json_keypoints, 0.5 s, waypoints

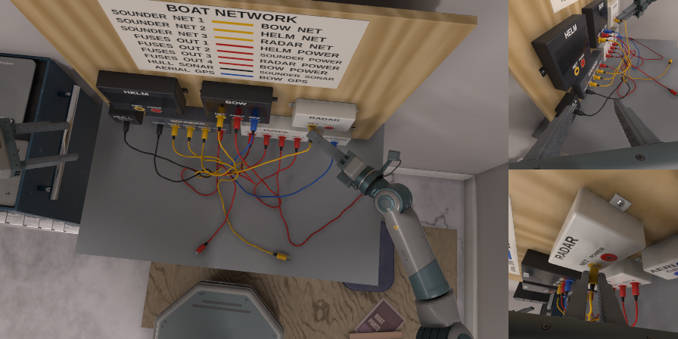R 725 -233 215, 61 72 -32, 0 -40 -91, 16. L 629 379 266, 37 -72 -58, -89 -45 0, 74. Base. Camera 395 -110 1271, 21 2 -98, 11 -99 0
{"right": {"points": [651.0, -319.9, 253.5, 724.7, -226.1, 231.5, 724.6, -240.6, 198.8]}, "left": {"points": [585.3, 465.9, 335.7, 587.2, 357.6, 265.7, 671.3, 400.4, 265.4]}, "base": [0.0, 0.0, 0.000]}

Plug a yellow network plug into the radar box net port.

{"right": {"points": [662.0, -319.8, 253.0, 736.2, -229.5, 223.9, 736.1, -237.6, 205.5]}, "left": {"points": [586.9, 466.6, 335.5, 588.8, 358.3, 265.5, 672.8, 401.0, 265.2]}, "base": [0.4, 0.0, 0.000]}
